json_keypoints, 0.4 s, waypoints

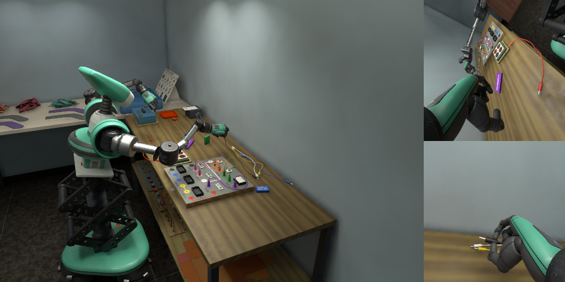R 755 -126 923, 49 31 -81, 85 -35 38, 1, tips 18 35 106, 20 56 108, 7 45 62, -10 43 56, -22 42 51. L 433 292 1003, 41 4 -91, -10 100 0, 24, tips 16 -20 106, 16 -74 108, 6 -44 74, -10 -40 66, -21 -39 59. Base. Camera -55 -1672 1667, 39 82 -41, 90 -43 0
{"right": {"points": [695.8, -163.3, 1021.1, 746.0, -122.7, 919.4, 763.6, -130.1, 927.3], "thumb": [17.8, 34.9, 106.0], "index": [20.1, 56.1, 107.8], "middle": [6.8, 45.0, 62.0], "ring": [-10.0, 43.3, 55.6], "little": [-21.9, 41.9, 50.7]}, "left": {"points": [384.5, 286.8, 1112.3, 431.3, 314.0, 1002.9, 435.6, 269.9, 1002.8], "thumb": [16.3, -19.5, 106.2], "index": [16.3, -74.0, 107.9], "middle": [6.4, -43.9, 74.0], "ring": [-9.8, -40.2, 66.0], "little": [-21.2, -39.5, 59.1]}, "base": [0.0, 0.0, 0.000]}

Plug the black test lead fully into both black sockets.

{"right": {"points": [664.2, -155.6, 1070.0, 735.8, -115.9, 981.7, 750.8, -119.9, 994.3], "thumb": [18.8, 42.9, 102.0], "index": [20.8, 47.0, 102.8], "middle": [6.8, 44.8, 62.7], "ring": [-10.2, 43.6, 55.1], "little": [-21.5, 41.9, 50.7]}, "left": {"points": [384.4, 286.8, 1112.1, 431.2, 314.1, 1002.8, 435.6, 269.9, 1002.6], "thumb": [16.2, -19.4, 106.2], "index": [16.2, -74.0, 107.8], "middle": [6.4, -43.9, 74.1], "ring": [-9.9, -40.2, 65.8], "little": [-20.9, -39.5, 59.2]}, "base": [0.0, -0.1, 0.000]}
